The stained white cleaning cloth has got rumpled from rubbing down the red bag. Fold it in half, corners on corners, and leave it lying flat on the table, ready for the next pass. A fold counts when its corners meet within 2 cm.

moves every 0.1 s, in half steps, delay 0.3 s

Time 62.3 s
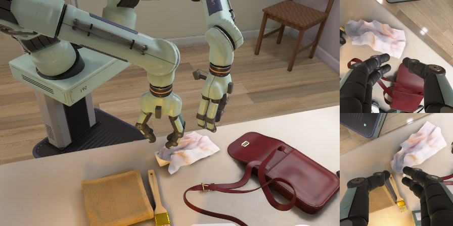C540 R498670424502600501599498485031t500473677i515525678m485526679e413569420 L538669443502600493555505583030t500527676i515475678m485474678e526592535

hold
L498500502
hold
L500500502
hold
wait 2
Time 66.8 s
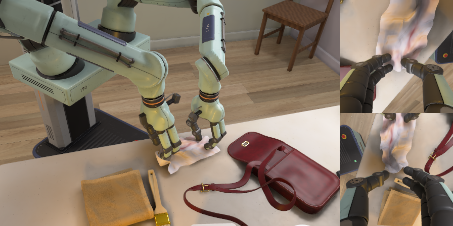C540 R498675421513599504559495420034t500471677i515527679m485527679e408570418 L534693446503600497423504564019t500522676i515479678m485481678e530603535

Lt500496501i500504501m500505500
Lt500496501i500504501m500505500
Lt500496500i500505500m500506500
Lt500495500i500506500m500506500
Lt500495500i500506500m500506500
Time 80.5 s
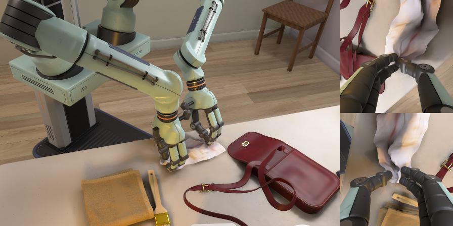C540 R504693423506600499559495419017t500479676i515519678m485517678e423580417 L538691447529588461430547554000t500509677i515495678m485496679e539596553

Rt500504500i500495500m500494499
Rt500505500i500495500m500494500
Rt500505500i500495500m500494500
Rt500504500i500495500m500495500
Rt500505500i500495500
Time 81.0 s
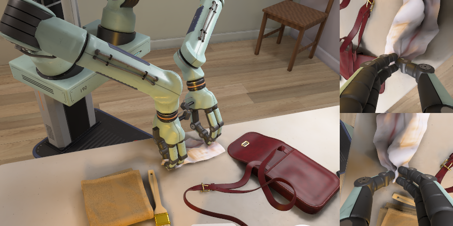C540 R504693423506600499559495419004t500485677i515513678m485509678e423579417 L538691447529588461430547554000t500509677i515495678m485496679e539596553

Rt500505500i500494500
Rt500501500i500497500
Rt500509496i500493497m500490496
Rt500518491i500486493m500484493
Rt500523488i500482491m500480490
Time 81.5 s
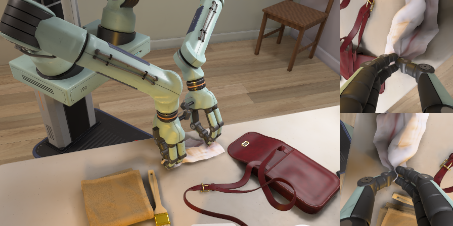C540 R504693423506600498559495419000t500489677i515507679m485506679e423579417 L538691447529588461430547554000t500509677i515495678m485496679e539596553

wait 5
R498494500498500498500 L500492498500504500500
R498484498498500496500 L502484496502508500500
R496472496495502493500 L503472494502510500500
R497464494495504491500e472476503 L503466490502514500500
R497460492491504489500 L504464483502516498500
R499460488489506489500 L508464481500518498500
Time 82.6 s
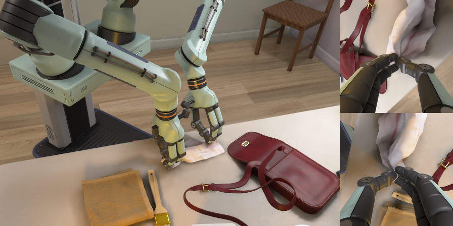C540 R504691423508600497559493419000t500490677i515505678m485505679e422578418 L538689446528588461432546557000t500509677i515495678m485496679e539595553

R498460486487506489500 L507464477498520498500
R500460484485508488500 L511466475498520498500
R500464482485508488500 L509468473496520496500e505506506
R498468482485508490500 L507470477496518496500
R498472486487506491500 L508476481498516498500
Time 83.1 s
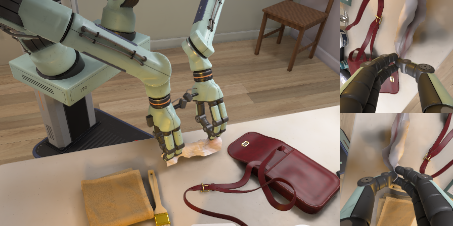C540 R504681420518598487553479418000t500490677i515505678m485504679e415569420 L540680441522588457443547567000t500509677i515495678m485496679e538592555

R501478490491504493500 L506482485498512498500i500517492
R500490496496502496500 L503490492
R500496498
hold
hold
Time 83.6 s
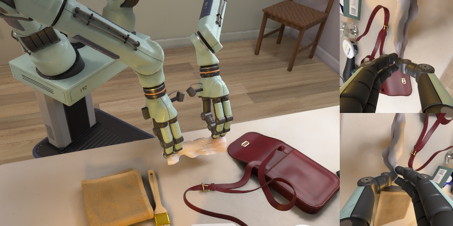C540 R504674416524594475546466418000t500490677i515505678m485504679e412562425 L541674436518586453453550573000t500508677i515495678m485495679e539593555

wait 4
R502508500496500498500 L500508500498500498500
R502518498491500495500 L500518498494500497500
R500528502489500493500m500482491 L500528500489500493500
R496532504487500493500 L498532504487500491500
R493532513487500493500 L493532513487500491500
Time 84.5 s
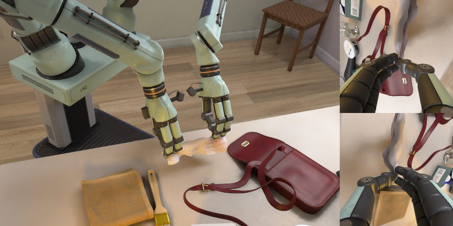C540 R504673416525594474546466418000t500490677i515505678m485504679e412561426 L542673436518586452453550573000t500509677i515495678m485496679e539593555

R490528521489500493500e513512494 L490528521489500493500
R487524530491500493500 L487524530491500495500
R486522532491500495500 L486522532491500495500
R486522534494500497500 L486520534494500497500
R486520536494500497500 L484520536496500496500
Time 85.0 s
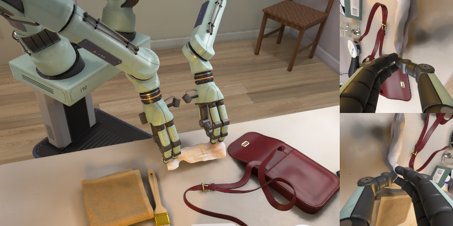C540 R503681418530588465544454423000t500490677i515505678m485504679e416563425 L541681438524579444457561567000t500509677i515495678m485496679e541596559

R484520536 L484518536496500496500
R484518536496500498500 L484518536e513518527
R486518534 L488516534e513516527
R488518534 L488516532498500500500e508510521
R489514527 L489512525e506504517
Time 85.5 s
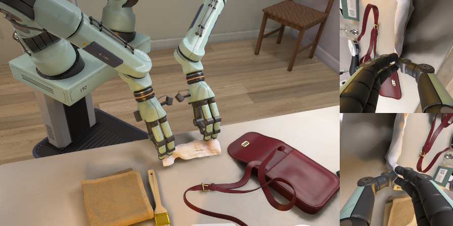C540 R500686425533585460542448425000t500490677i515505678m485504679e420566424 L537686446526575440459565564000t500509677i515495678m485496679e545598565

R490510519 L492510521
R495504511 L495504511
hold
hold
hold
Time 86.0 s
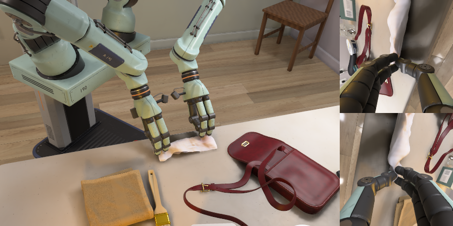C540 R496691433534584458542447426000t500490677i515505678m485504679e424568424 L534690454527574438460567562000t500509677i515495678m485496679e547600571

Rt500519490i500486493m500485492 Lt500480490i500514493m500515492
Rt500508495i500496496m500496496 Lt500492495i500503497m500504496
Rt500496499i500508499m500509499 Lt500505499i500492500m500492499
Rt500491500i500512500m500513500 Lt500510500i500488501m500487500
Rt500489501i500513501m500514500 Lt500512500i500487500m500487500
Rt500492501i500508501m500509501 Lt500508501i500491501m500491501
Rt500497500m500503500 Lt500503500i500497500m500497500
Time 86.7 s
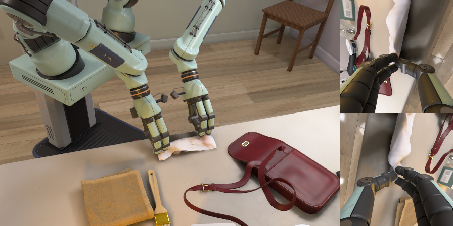C540 R496691434534585459542447426000t500490676i515507677m485506678e424569424 L533690454527574438460567562000t500509676i515494677m485494678e547600571

Ri500500501
Rt500501500i500499500m500499500 Lt500499500
Rt500502499
Rt500505499i500497499m500497499
Rt500504499i500497499
Rt500499501i500501500m500500501
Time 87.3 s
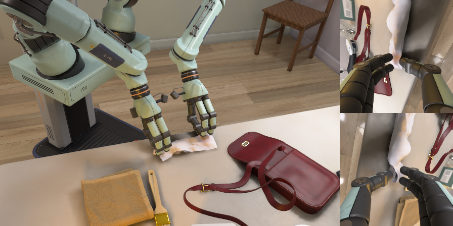C540 R496691434534585458542447426015t500481676i515518678m485518678e424569424 L533690454527574438460567562015t500519677i515482678m485482678e547600571

Ri500501500m500501501
Rt500496501i500503501m500503501 L500498502t500502500i500498500m500499500
R498496504t500494500i500505500m500505500 L498496504t500506500i500495500m500495500
R495490509t500491500i500508500m500508500 L495492509t500508500i500492500m500493500
R491484513t500493500i500507500 L491486513
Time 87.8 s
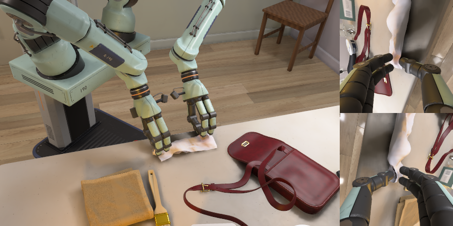C540 R496691434534585459542447426012t500482676i515517678m485517678e424569424 L533690454527574438460567562014t500519677i515482678m485482678e547600571

R492478515 L490482517502502500500i500496500m500496500
R493474513500496504500 L492478515506508499500
R493470509501490510500 L495472511510512499500
R496470500504484518500 L500470504514518500500e491466509
R498468496504482522500 L504468498520524502500e493474507
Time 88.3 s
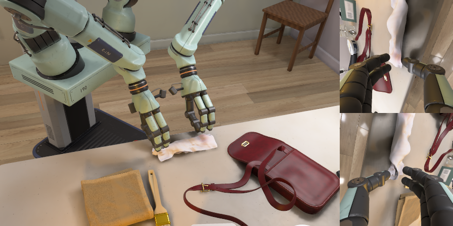C540 R494687437534585459542447426029t500473677i515525678m485525678e423566426 L532687457526574439460566564029t500527677i515475678m485475678e547598573

R501470492504480522500 L507470493522528501500
R503470492506478521500e482470522 L507470491522528499500
R503472490506478521500 L505472489522528499500
R505472489506476521500 L507472489522530499500e481472474
R503476488508474519500 L509476487522532499500
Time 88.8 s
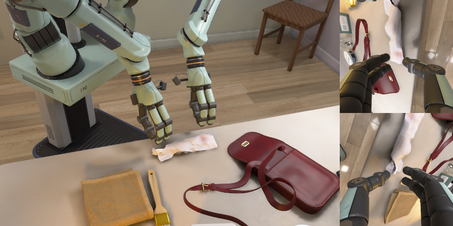C540 R494680437525590466561458433030t500473677i515525678m485525678e418557431 L532680458515583447474555579030t500527677i515474678m485475678e544589574

R502478486508474517500 L508476485522532498500
R504482483510472517500 L508480483524536495500
R506482481512470517500 L512482481523540491500
R505482477514468517500 L512482479525542491500
R505482477516466516500 L511482477525544491500
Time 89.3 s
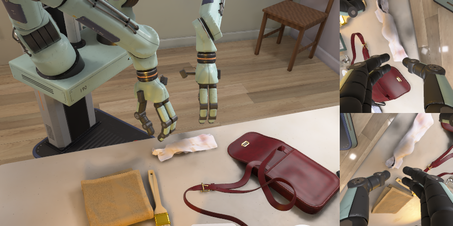C540 R494673434516596476580474447030t500473677i515525678m485525678e414554433 L534673455504592462499538592030t500527677i515474678m485475678e540583567

R507482477516464514500 L511482477525546491500
R507484475516466514500 L513484476525544489500
R508486481514470513500 L510484481521538490500
R506490485509476511500 L506488485517530492500
R503494492505484507500 L505492491511520495500
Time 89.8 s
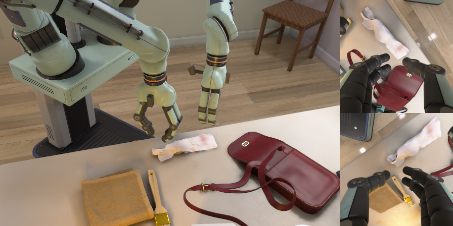C540 R496669429506600493595492471030t500473677i515525678m485525678e413557429 L537669450499598482538516591030t500527677i515474678m485475678e533584551

R502496496 L502496496506510497500
hold
L500500500
hold
R500500500500498500500t500502500i500498500m500497500
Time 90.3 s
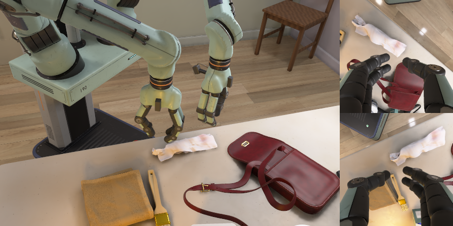C540 R496667426500600500599500485030t500473677i515525678m485525678e415561427 L538666447502600493555505583030t500527677i515474678m485475678e526585539

R500502502500490500500m500498499
R500504502500480500500t500505499i500496499m500495499
R498508504500466500500t500501500i500499500m500499500
R498510504500456500500t500503499i500497499m500497499
R498510504500452500500t500499500i500500501m500501500
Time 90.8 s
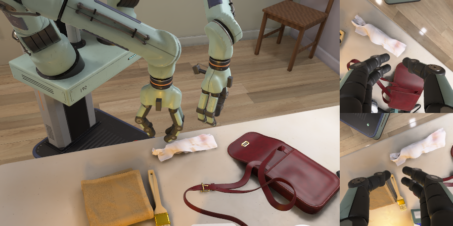C540 R497667426500600500599500490026t500475677i515524678m485523678e415561427 L538666447502600493555504583030t500527677i515474678m485475678e526585539

R499510506500450500500
R499510506500448500500
R501512506500448500500
R501512506500448500500
R499510506500448500500i500500499e499514490
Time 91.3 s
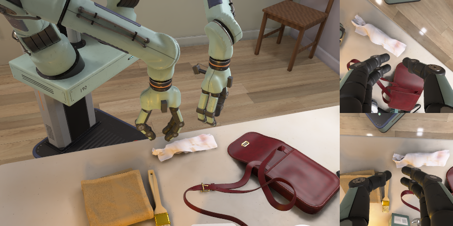C540 R496669427500600500597500526023t500476676i515522678m485522677e415562426 L538667447502600493555505583030t500527677i515474678m485475678e526585539

R499510506500446500500
R499512506500448500500
R501514506500448500500
R501514506500448500500
R499516506500448500500
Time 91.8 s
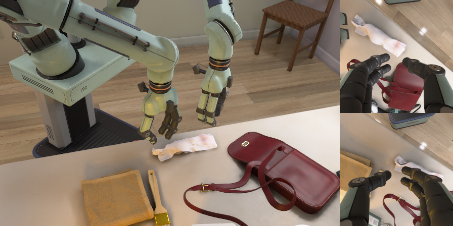C540 R496672429500600500570500571024t500476676i515522678m485522678e415565424 L538667447502600493555505583030t500527677i515474678m485475678e526585539

R499516506500448500500
R499516506500448500500e503516490
R501516506500448500500e503516488
R501518506500448500500e503514490
R500516504500448500500e503512494
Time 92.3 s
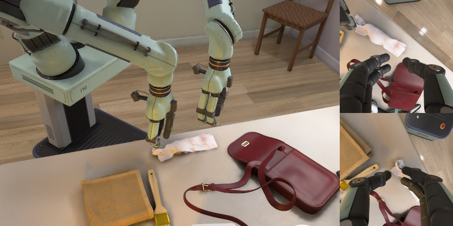C540 R496676431500600500530500595024t500476676i515522678m485522678e416568422 L538666447502600493555505583030t500527677i515474678m485475678e526585539

R499516506500450500500e503512494
R499514506500452500500e503512494
R500512504498462500500
R500508504500472500500
R500504502500484500500
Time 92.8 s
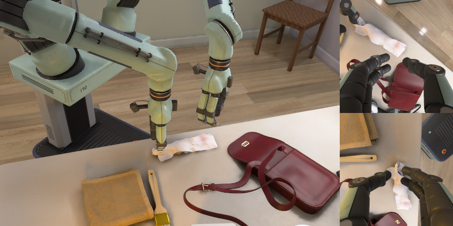C540 R496680432500600500488500599024t500476676i515523678m485522678e417571420 L538667447502600493555504583030t500527677i515474678m485475678e526585539

hold
hold
hold
R500504500
R500510500500502500500
R500516500
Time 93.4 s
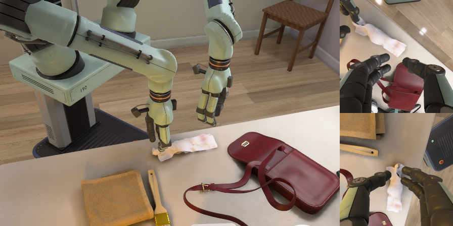C540 R496682432500600500466500594024t500476676i515523678m485522678e418573419 L538666447502600493555505583030t500527677i515474678m485475678e526585539

R500520498500502500500
R500524498
R500526498500504500500
R500524498
R500522498
